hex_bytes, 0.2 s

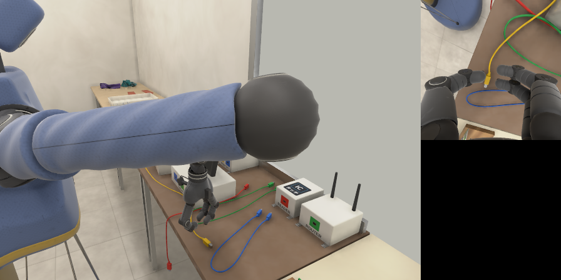R -41 601 744, 0 100 1, 64 0 77, 19, tips 0 -21 159, 15 20 160, -15 20 160. Base. Camera 658, 0 37 93, 100 0 0

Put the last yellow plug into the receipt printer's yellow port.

7667D58F680480381EE0E800800800800800800800800800800800800
